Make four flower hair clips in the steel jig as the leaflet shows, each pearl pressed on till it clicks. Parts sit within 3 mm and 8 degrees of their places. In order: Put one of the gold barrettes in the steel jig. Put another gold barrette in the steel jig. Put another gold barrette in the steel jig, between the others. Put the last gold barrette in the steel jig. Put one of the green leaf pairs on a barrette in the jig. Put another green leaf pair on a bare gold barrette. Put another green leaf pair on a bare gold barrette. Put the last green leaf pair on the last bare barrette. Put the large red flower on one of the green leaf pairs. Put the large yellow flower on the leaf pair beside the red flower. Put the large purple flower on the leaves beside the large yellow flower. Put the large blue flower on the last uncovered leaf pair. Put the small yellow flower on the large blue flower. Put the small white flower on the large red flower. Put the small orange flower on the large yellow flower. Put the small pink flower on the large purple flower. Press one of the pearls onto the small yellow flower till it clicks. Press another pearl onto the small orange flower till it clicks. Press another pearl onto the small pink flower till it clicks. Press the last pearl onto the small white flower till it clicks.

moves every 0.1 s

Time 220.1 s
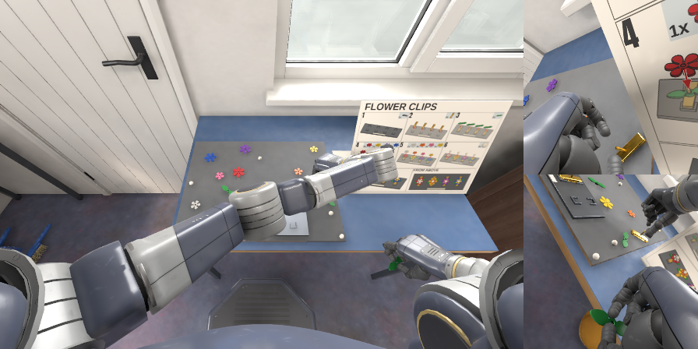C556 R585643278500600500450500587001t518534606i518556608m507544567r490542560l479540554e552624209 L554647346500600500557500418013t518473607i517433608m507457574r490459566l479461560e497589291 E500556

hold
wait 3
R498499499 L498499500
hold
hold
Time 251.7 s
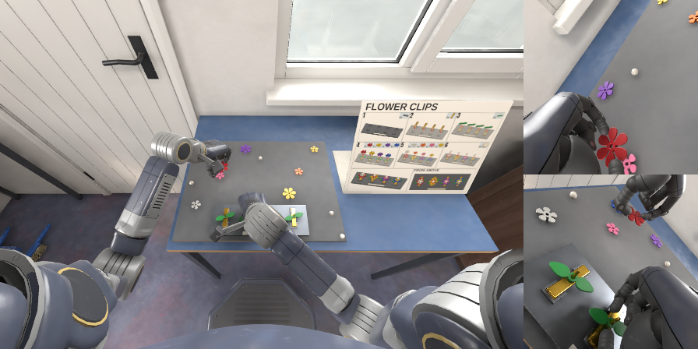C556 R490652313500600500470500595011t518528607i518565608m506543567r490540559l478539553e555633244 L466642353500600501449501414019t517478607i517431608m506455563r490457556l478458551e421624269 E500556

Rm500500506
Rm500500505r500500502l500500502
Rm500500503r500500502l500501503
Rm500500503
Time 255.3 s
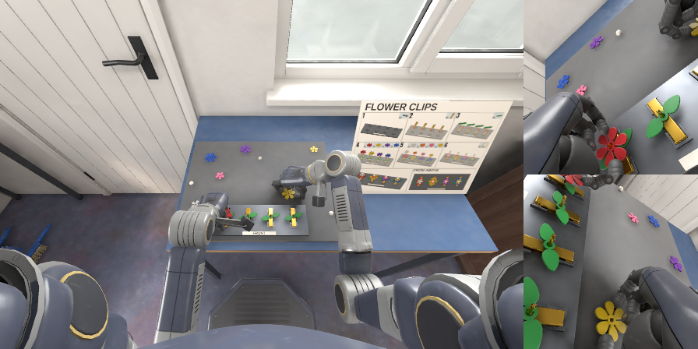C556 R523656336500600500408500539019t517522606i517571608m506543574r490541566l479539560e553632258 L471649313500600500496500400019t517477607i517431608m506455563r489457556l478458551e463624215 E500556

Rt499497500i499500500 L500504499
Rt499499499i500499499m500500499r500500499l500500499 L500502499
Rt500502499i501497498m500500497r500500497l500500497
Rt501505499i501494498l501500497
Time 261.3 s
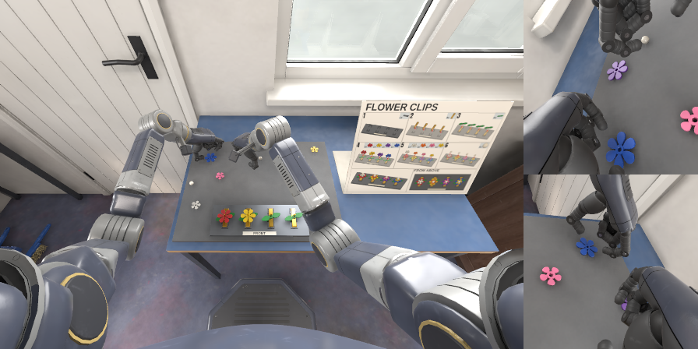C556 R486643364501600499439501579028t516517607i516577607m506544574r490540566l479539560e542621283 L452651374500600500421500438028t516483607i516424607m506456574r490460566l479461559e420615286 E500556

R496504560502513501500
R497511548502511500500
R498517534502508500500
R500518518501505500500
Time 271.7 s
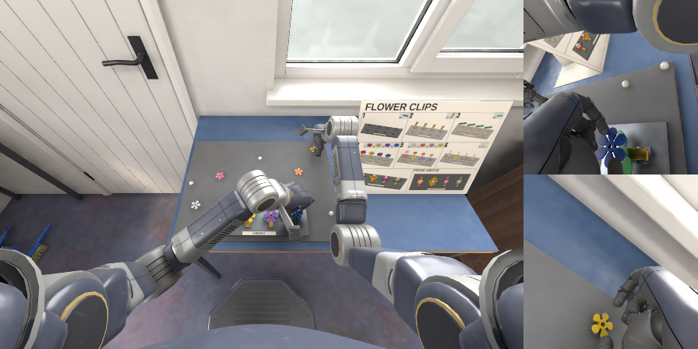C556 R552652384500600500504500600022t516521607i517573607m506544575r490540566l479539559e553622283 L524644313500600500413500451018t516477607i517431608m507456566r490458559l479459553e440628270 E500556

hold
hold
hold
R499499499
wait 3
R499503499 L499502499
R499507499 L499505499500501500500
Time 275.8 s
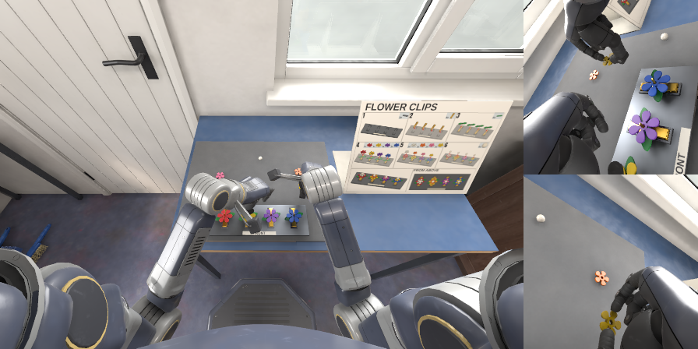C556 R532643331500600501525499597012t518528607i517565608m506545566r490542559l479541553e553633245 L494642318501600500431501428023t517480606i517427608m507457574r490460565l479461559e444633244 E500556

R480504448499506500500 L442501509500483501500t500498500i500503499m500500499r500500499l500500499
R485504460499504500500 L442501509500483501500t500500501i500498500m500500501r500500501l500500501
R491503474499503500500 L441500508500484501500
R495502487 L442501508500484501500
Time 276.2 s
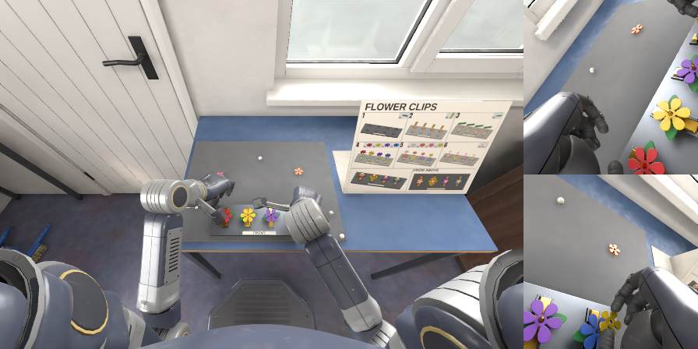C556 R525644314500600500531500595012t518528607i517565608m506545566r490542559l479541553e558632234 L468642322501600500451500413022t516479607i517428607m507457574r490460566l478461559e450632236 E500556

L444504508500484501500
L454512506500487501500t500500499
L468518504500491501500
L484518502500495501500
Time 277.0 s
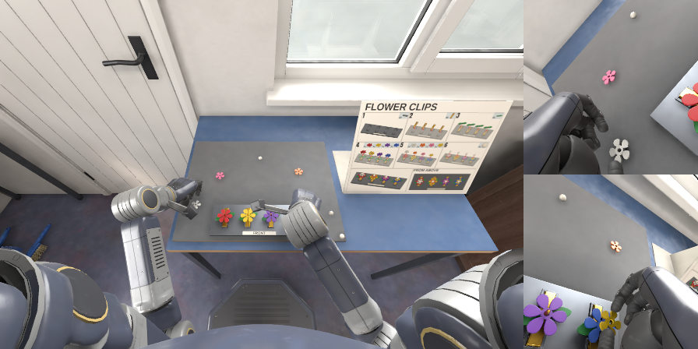C556 R525644313500600500532500595012t518528607i517565608m506545566r490542559l479541553e558632233 L446651325500600500471500404022t516479606i517427607m507457574r490460566l478461560e455631235 E500556

hold
R500502499501495500500 L501504499
R501504499500492500500 L501508499
R501505499500495500500 L501509499
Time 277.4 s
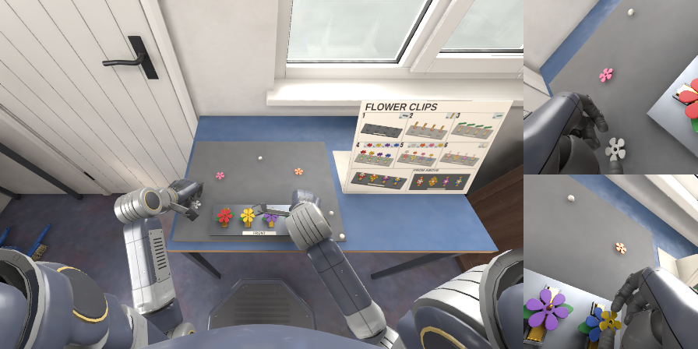C556 R525645313500600500526500597012t518528607i517565608m506545566r490542559l479541553e559631231 L446653325500600500471500404022t516479606i517427607m507457574r490460566l478461560e456631234 E500556

R500504500 L500508499t500496500i500504500e508499498
R500505500500499500500 L500506499i500505500
R500506499 L500503500t501496500
R500505498 Lt501497500i501505500
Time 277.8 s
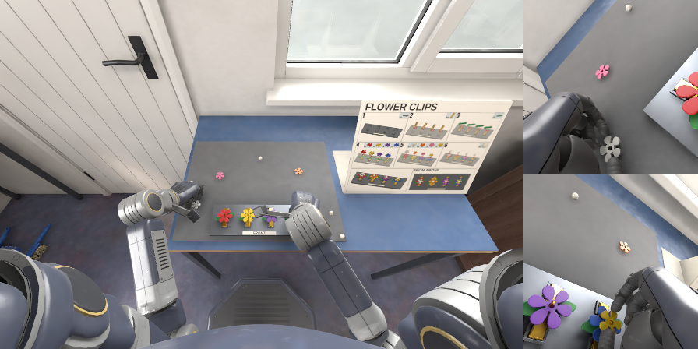C556 R525648313500600500524500597012t518528607i517565608m506545566r490542559l479541553e559631229 L446656325500600500471500404016t517475606i517431607m507457574r490460566l478461560e458631233 E500556

R500503499 Li501505500
R500501499
R500500499 Lt500502500i499500500
Lt500500499i500501499m500500499r500500499l500500499
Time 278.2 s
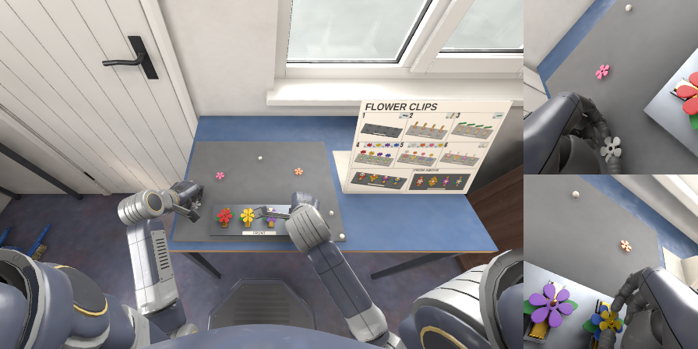C556 R525649313500600500524500597012t518528606i517565608m506545566r490542559l479541553e560631229 L446656326500600500471500404014t517474606i518435608m507457574r490460566l478461560e458631233 E500556

Lt500497499i501503499m500500497r500500497l501500497
Lt500496499i501505498
Lt500496499m500500497r500500497
Lt500496499m500500497r500500497l501500497
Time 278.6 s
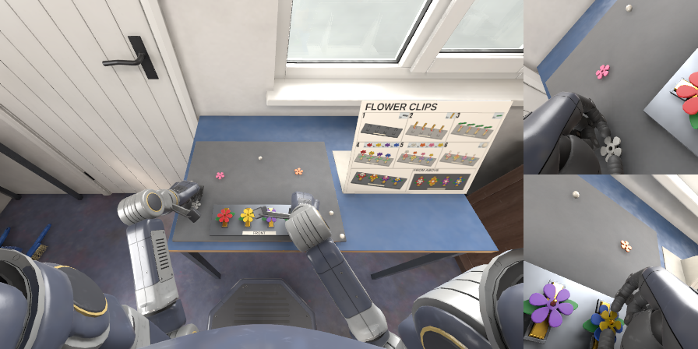C556 R525649313500600500524500597012t518528606i517565608m506545566r490542559l479541553e560631229 L446656326500600500471500404013t518474606i518435607m507457571r491460563l479461557e458631233 E500556

Lm500500497
Rt500501499 L500499499m500500497r499500497
Rt500501500i500499500 L500493499m500500497r499500497l500500498
Rt500499500i500501500 L501486499
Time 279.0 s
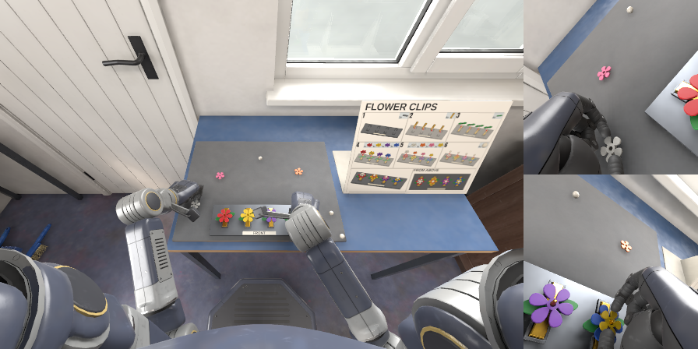C556 R525649313500600500524500597012t518527607i517565608m506545566r490542559l479541553e560631229 L446655325500600500471500404013t518473607i518435607m507456567r490460560l479461554e457631234 E500556

Rt500498500i500502500 L507478496m500500497r500499497l500499498
R500499499t500496500i500503500 L515473492
R500494500t499495501i499504500 L527476487500501500500
R501488502t499495500i499506500m500499504r500499503l500499502 L538484482m500499498r500499499l500499499
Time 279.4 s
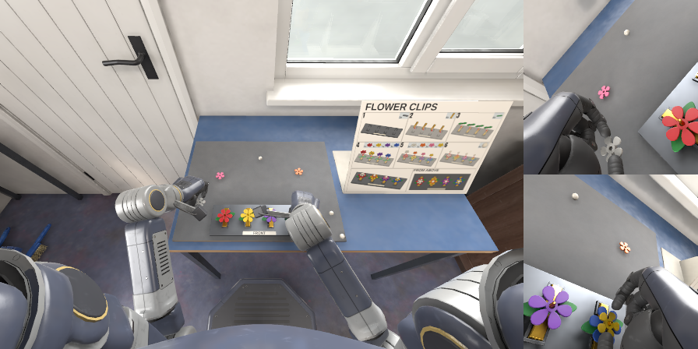C556 R525647313500600500524500597019t517523607i517569608m506545566r490542559l479541553e559631229 L455644321500600500470500405013t518473607i518435607m507456564r490459557l479460552e456631233 E500556

R504485514m500499505r500498503l500500503 L542493480500501500500
R506486529500499500500m500499507r501498504l500499503 L540500481500502500500
R509492546500498500500r500499503l500500503 L530503486i501505499m500499499r500499499l500499499
R512498559500497500500m500500503r500500502 L519503491
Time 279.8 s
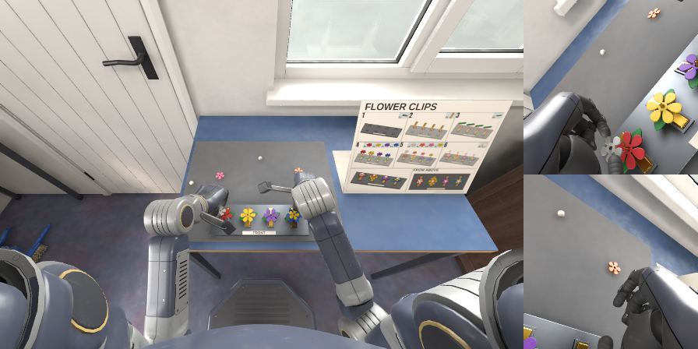C556 R528643329500600499521501598022t517521607i516573608m506543573r490539563l478540557e554633242 L470644314499600500468500405013t518473607i518435608m507455563r490458556l478458551e460628223 E500556

R513501565501496500500r500500502l500500502 L509502496
R513503563501496500500m500500501r500500502
R511510551
R508517536501499500500r500501501l500500501 L500500498
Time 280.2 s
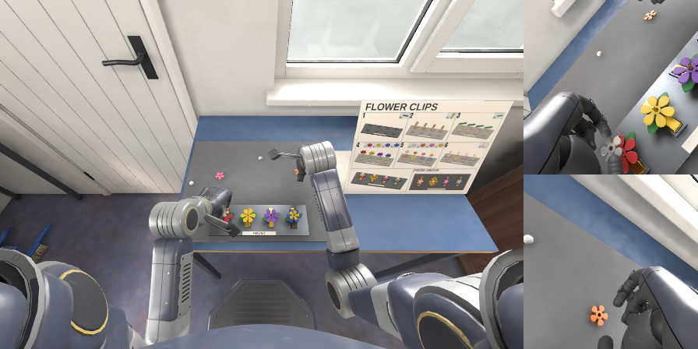C556 R534646354500600499517501599022t517521607i516573608m506543574r490539565l478540558e549631261 L472644313500600500468500405014t518473607i518435608m507455562r490458556l478458551e461627221 E500556

R504518519r500501501
R501515506
R500509499l501499501
hold
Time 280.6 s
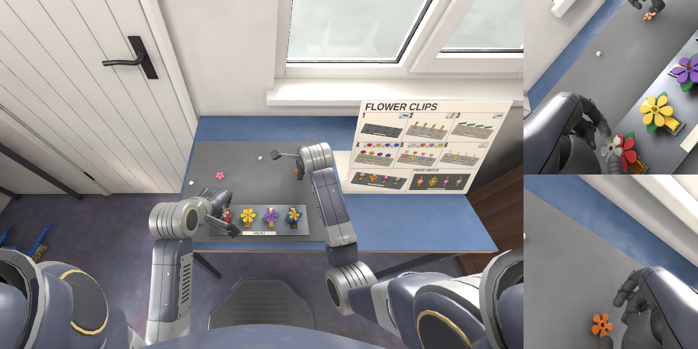C556 R534651358500600500517500599022t517521607i516573608m506543574r490540566l479539559e550631263 L472644313500600500468500405014t518473607i518435608m507455562r490458556l478458551e461627221 E500556

hold
hold
R499504500 L500501500500504500500
R499508500501499500500 L500503500500508500500
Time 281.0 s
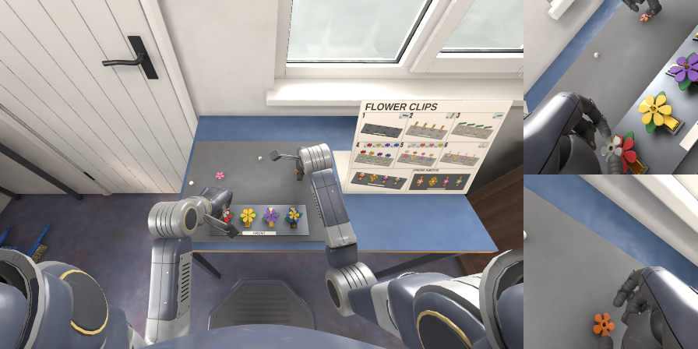C556 R534653358500600500516500599022t517521607i516573608m506543574r490540566l479539560e550631262 L472645314500600500464500407014t518473607i518435608m507455562r490458556l478458551e461627221 E500556

R500510499 L500504500500506500500
R501509499t500505500i500496500 L500504500
R500505499i501495500 L500505499
R500502499i501495500 L500506499
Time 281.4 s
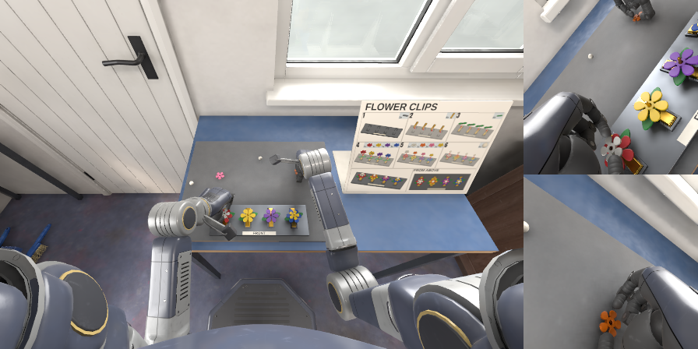C556 R534656358500600501516499599017t517524607i517569608m506543574r490540566l479539560e550631260 L472647314500600500461500408014t518473607i518435608m507455562r490458556l478458551e461627221 E500556

Rt501502500i501495500 L500505499
Ri500495500 L500503499
Rt500502500i500495500 Le505498498
Rt500499499i500499499 L500500499
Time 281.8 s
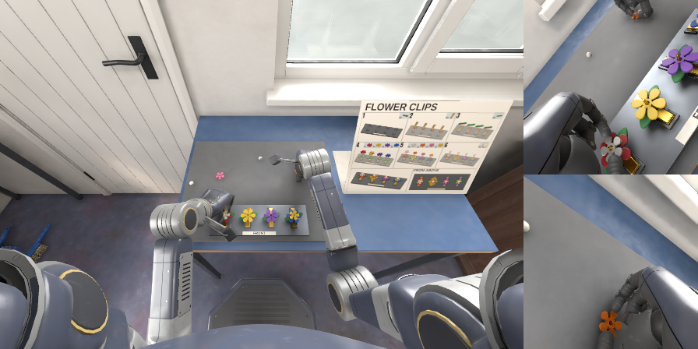C556 R534656358500600501516499599013t517525607i517565608m506543574r490540566l479539560e550631260 L472648314500600500461500408014t518473607i518435608m507455562r490458556l478458551e462626220 E500556

R500500499t500501499i501498499m500500499r500500499l500500499
Rt500503498i501497498m500500497r500500497l500500497
Rl501500497
Rt500504499i500495498m500500497r500500497
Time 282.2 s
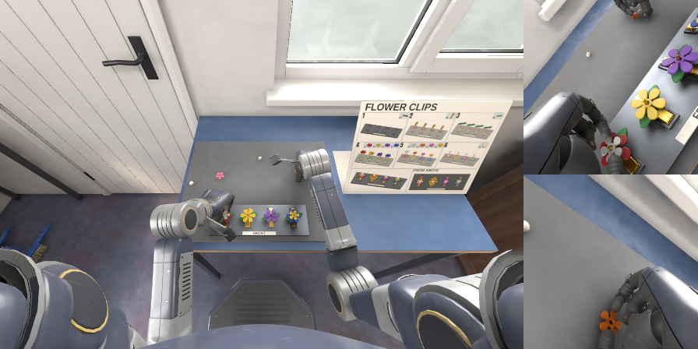C556 R534656358500600501516499599012t517527606i518565607m506543572r490540564l479539557e550631260 L472648314500600500461500408014t518473607i518435608m507455562r490458556l478458551e463626220 E500556

Ri500495499m500500497r500500497l501501497
Rm500500497
R500499499m500500497r500500497 Lt499497498i500504498
R500493499t500502499m500500497l500500498 Lt500499499i500501499
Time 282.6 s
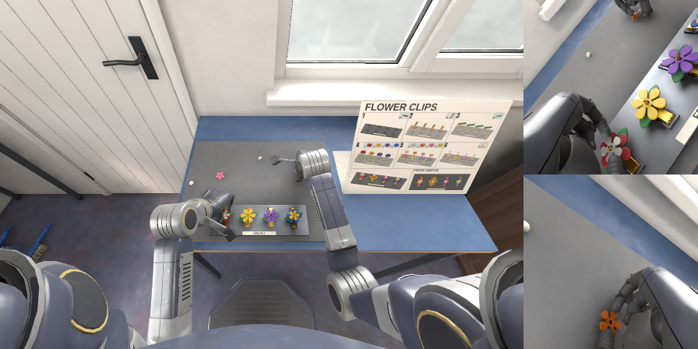C556 R534656358500600501516499599011t517527606i517565608m507543568r490540560l479540554e550631260 L472648314500600500461500408013t518473607i518435608m507455562r490458556l478458551e463626220 E500556

R499486499500499500500 Lt500501500i500499500
R493477493500495500500m500501498r500501499l500501499 Lt500503500i500498500
R485473484499490500500 L499499499t500504500i500496500
R474476473500482500500 L499494499t499506501i499493500m500501504r500502502l500501501
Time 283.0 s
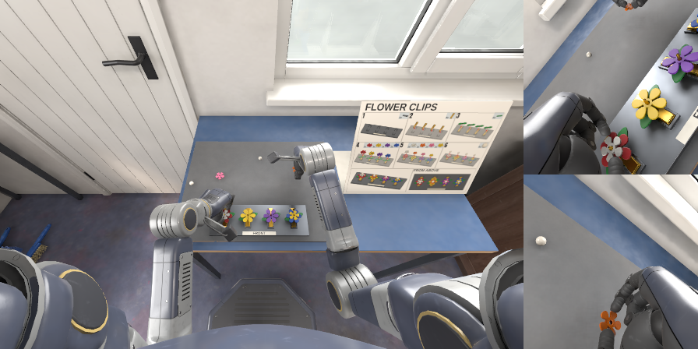C556 R529646353500600500504500600012t518527607i517565608m506544565r491541559l479541553e550631261 L472648314500600500461500408018t518476607i518432608m507455562r490458556l478458551e462626220 E500556

R464482463500474500500r499501499 L499488502t499504500m500501506r500502506l501502505
R458491457499471500500 L497486513501502500500l500502504
R457498456499470500500 L494487526500503500500m500500506l501502504
R456501456500469500500 L490493541500505500500m500500505r500500502l500501504
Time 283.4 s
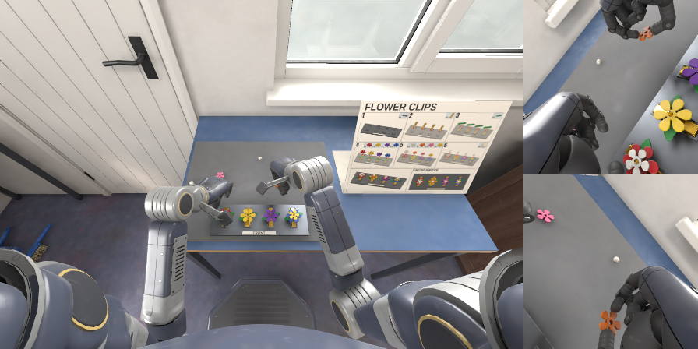C556 R511643335500600500461500592012t518527607i517565608m506544565r490541559l479541553e551632254 L470643323499600500458500409023t517480607i517427608m507456570r490460562l479461556e454631232 E500556

R456501457500469500500 L487498553500506499500m500501505r500500502
R458502457499470500500 L487501558500506499500r500500502
R461504459499472500500 L487503556500506499500r500500502l500500502
R470504469499478500500 L490510545501505499500r500500502
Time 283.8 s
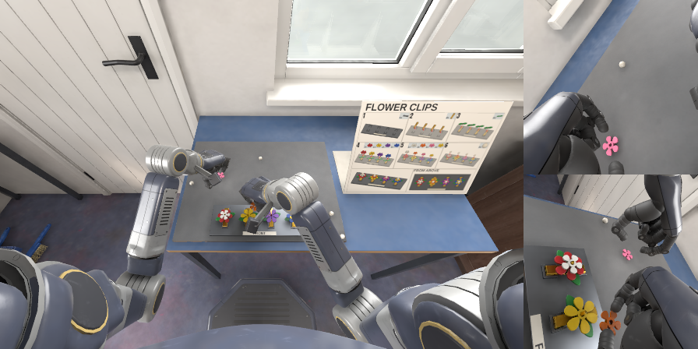C556 R493644317501600500425500566012t518527607i517565608m506544565r490541559l479541553e553633248 L464644347500600499450499414023t517480607i517427608m507457574r490460564l478461559e433630259 E500556

R481502480500486501500 L493517532502504500500
R492501490500494501500 L497518517501502500500r500500501
L500515505
L501509500
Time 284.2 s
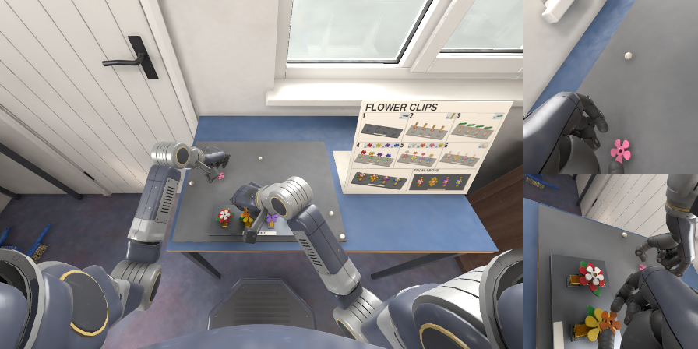C556 R489644313500600500420500559012t518527607i517565608m506544565r490541559l479541553e553633248 L463651354500600499447499415023t517480607i517427608m507457574r490460566l478461560e430628264 E500556

hold
hold
hold
R500500499
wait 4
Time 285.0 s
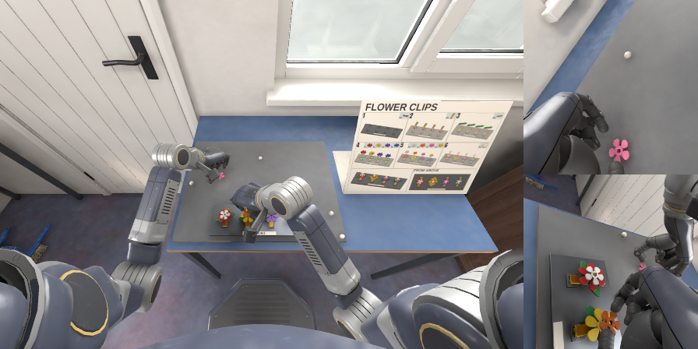C556 R489645313500600500420500560012t518527607i517565608m506544565r490541559l479541553e553633248 L463651354500600500447500415023t517480607i517427608m507457574r490460566l478461560e430629263 E500556

R500502499500495500500 L500504499
R500504500500491500500 L500508499
R500504500500493500500 L501509499
R500504499 L501508499t500495500i500505500
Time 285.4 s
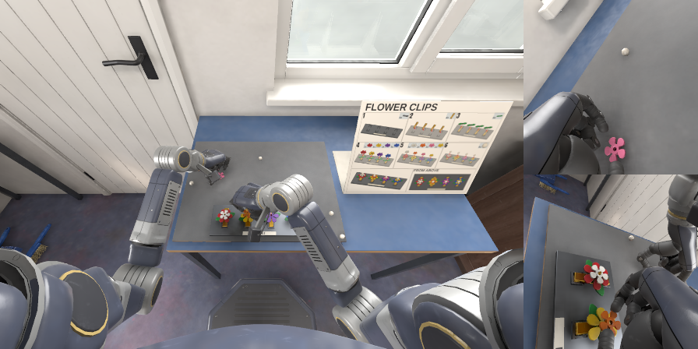C556 R489646313500600500415500552012t518527607i517565608m506544565r490541559l479541553e552633248 L463654354500600500447500415023t517480607i517427608m507457574r490460566l478461560e431629262 E500556

R501505499 L500506499
R501506499 L500503499t500495500i500505500
R500505499 Li501505500
R500503499 Li501505500
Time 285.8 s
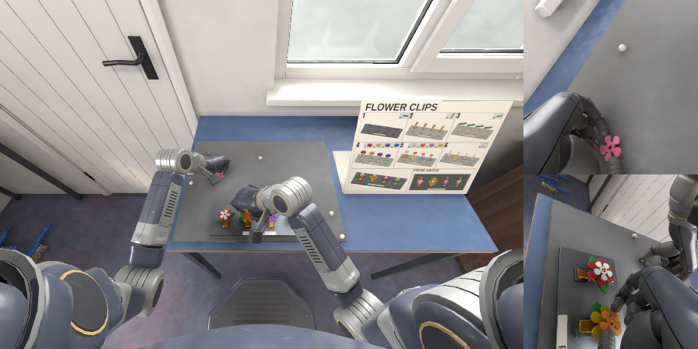C556 R489649314500600500415500552012t518527607i517565608m506544565r490541559l479541553e553633247 L463656354500600500447500415015t517474607i517433608m507457574r490460566l478461560e432629262 E500556

Lt501499500i501505500
Lt500501499i500501499
Lt500498498i500503498m500500498r500500498l501499498
Rt498502499 Lt500497498m500500497r500500497
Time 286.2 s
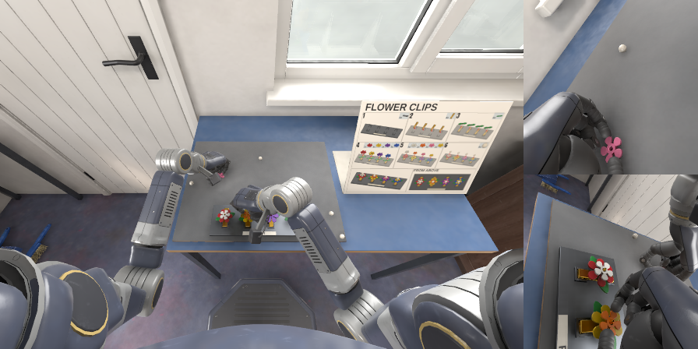C556 R489649313500600500415500552012t518527607i517565608m506544565r490541559l479541553e553633247 L463656354500600500447500415014t517475606i518435608m507457573r490460565l478461559e432629262 E500556

Lt500495499i501505499m500500497l501499497
Lm500500497r500500497
Li501505498m500500497r500500497l500500498
Lm500500497l500500498
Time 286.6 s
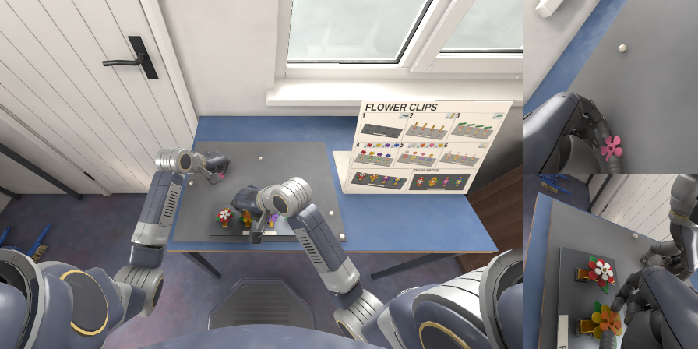C556 R489649313500600500415500552012t516527607i517565608m506544565r490541559l479541553e553633247 L463656354500600500447500415012t517473607i518435608m507457569r491460562l479460556e432629262 E500556

Rt500501499i501496498 L501499499m500500497r500500497l500500498
Ri500499500 L501493499
Rt500499500i500501500 L500486500m500500497r500499497l500499498
Rt500498500i500502500 L500477500
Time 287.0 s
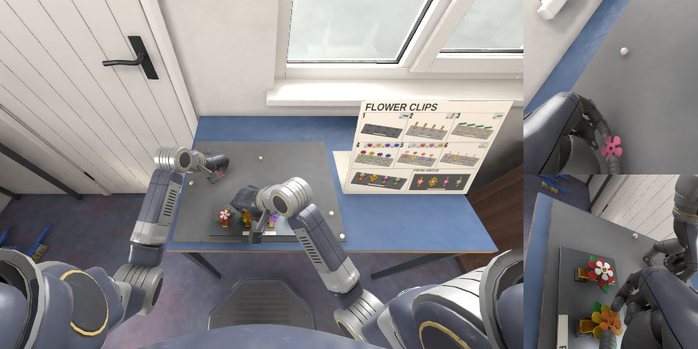C556 R489649313500600500415500552012t516527607i517566608m506544565r490541559l479541553e553633247 L463653354500600500447500415012t517473607i518435608m507457566r491460559l479460554e431629263 E500556

Rt499496501i499503500 L501473498e491495511
R501495499t499495502i499504500 L507476493500499500500m500499498r499499499l500499498e494497507
R503488499t500501500i500501500m500500502r500500502l500499501 L514482486500498500500
R514485497500502500500t501503499i500499500m500499505r500499504l500500503 L527490475500496500500
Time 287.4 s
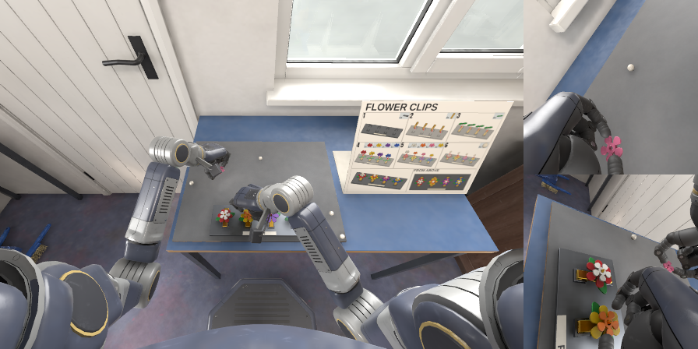C556 R490646313500600500415500552019t516523608i517569608m506544566r490541559l479541553e553633248 L466643351500600500449500414013t517473607i518435608m507456563r490459557l478458552e430628265 E500556

R529486493500504500500i500497499m500500506r500499504 L537496466500494500500m500499499r500499499
R546492490500506500500t501502499m500500506r500499505l500500503 L543499461500494500500
R558497488500508500500m500500504r500499503 L544500460500494500500
R563500487500508500500r500500502l500500502 L543501460500494500500
